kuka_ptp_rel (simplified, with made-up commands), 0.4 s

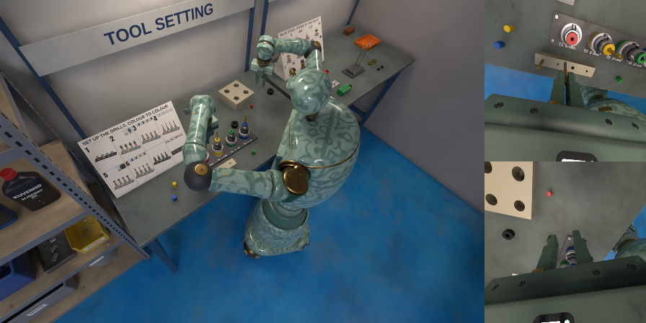R joints 124 78 -95 126 -120 130 -90, 353 -348 246, 0 0 -100, -100 -4 0, 26. L joints 114 29 -93 101 142 -113 80, 457 103 226, -1 1 -100, -49 -87 0, 5. Torso joints 320. Base. Camera 133 690 1069, 14 -54 -83, -94 -34 7

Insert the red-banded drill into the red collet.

L: PTP_REL {A1 -2.12, A2 -6.02, A3 -0.01, A4 -9.08, A5 -1.88, A6 0.06, A7 -3.09}
L: GRIP(0.3)
